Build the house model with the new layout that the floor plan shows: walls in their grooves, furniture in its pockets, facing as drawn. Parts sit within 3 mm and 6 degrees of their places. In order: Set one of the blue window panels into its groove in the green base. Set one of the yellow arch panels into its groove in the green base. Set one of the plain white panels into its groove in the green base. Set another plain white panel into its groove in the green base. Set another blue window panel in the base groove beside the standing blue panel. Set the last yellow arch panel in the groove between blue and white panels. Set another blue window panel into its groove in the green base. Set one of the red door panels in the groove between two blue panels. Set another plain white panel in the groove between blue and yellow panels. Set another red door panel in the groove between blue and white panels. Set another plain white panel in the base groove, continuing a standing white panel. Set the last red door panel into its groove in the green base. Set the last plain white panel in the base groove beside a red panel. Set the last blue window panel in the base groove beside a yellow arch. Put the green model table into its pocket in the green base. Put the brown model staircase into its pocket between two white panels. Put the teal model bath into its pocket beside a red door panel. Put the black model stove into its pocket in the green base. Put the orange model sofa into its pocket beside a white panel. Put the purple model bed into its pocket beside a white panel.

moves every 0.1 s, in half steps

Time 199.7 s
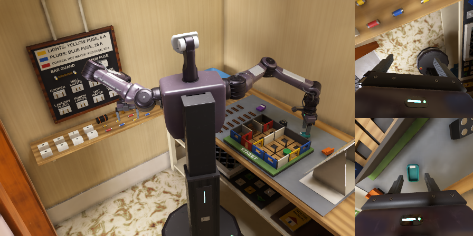C535 R669787609500600500508500600058e606685627 L398766643500600500599500515110e380653584

R496498498
hold
hold
hold
R496504498500502500500
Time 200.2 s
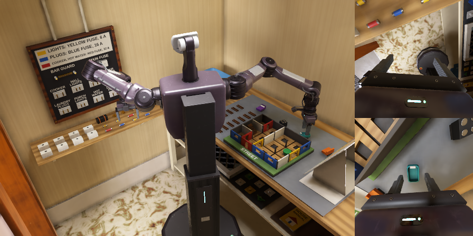C535 R669787609500600500508500600058e605685627 L398766643500600500599500515110e380653584

R495510496500504500500
R495522496500506500500
R495534496500506500500
R498528497500504500500
R499516498
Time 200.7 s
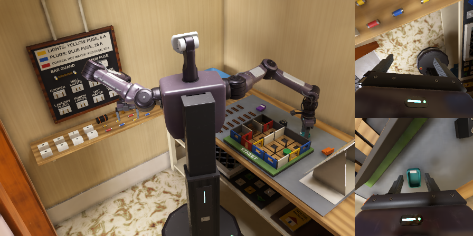C535 R668794609500600500512500599058e606687626 L398766643500600500599500515110e380653584

R499506498
hold
hold
R498498497500500500460
R499498498500500500460
R499498498500500500460
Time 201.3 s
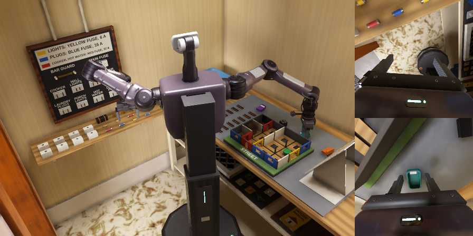C535 R668795609500600500512500599052e607688625 L398766643500600500599500515110e380653584

R499498498500500500460
R498498497502500499462
hold
R499496498500502500500
R497484502500504500500
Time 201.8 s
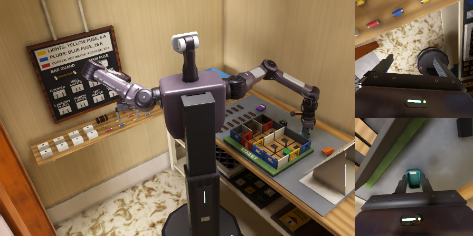C535 R668795609500600500513500599035e607688625 L398766643500600500599500515110e380653584

R492468502500506500500
R484440505500516500500
R477414509500526500500
R472408512500532500500e466436524
R469416511501536502500e465438520
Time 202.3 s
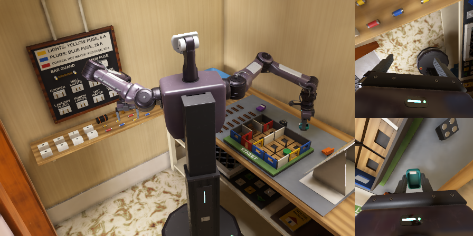C535 R664778611501600500531500595035e600677631 L398766643500600500599500515110e380653584

R469444511501538502500
R470476513500536500500
R470494513500536500500
R469498514500536500500
R468498512500536500500
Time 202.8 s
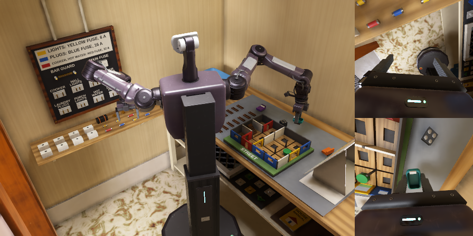C535 R655770615500600500563500578035e592669635 L398766643500600500599500515110e380653583

R468498512500538500500
R469498514500536500500
R470500513500536500500
R470500513500536500500
R470498513500536500500
